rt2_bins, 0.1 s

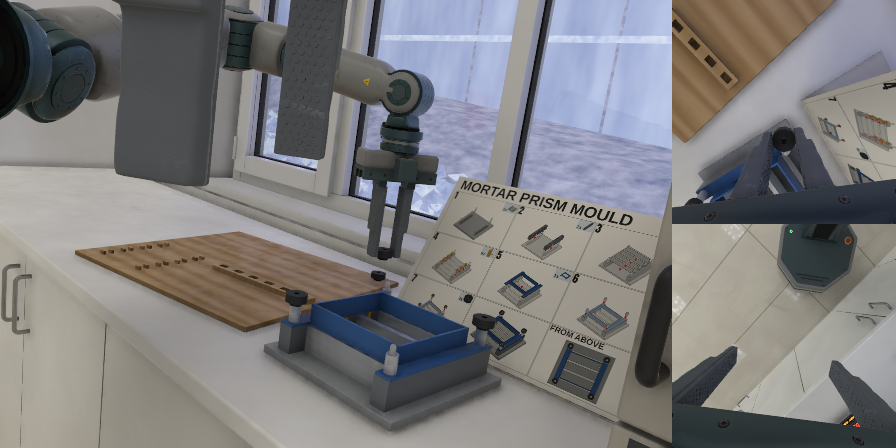R 496 -164 347, 0 0 -100, 0 100 0, 128. L 473 599 139, 0 2 -100, 85 52 1, 30. Base. Camera 575 -384 361, -19 96 -19, 97 21 13

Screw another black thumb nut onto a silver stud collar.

0 128 128 128 128 128 128 0 130 125 123 128 128 130 255 128 128 128
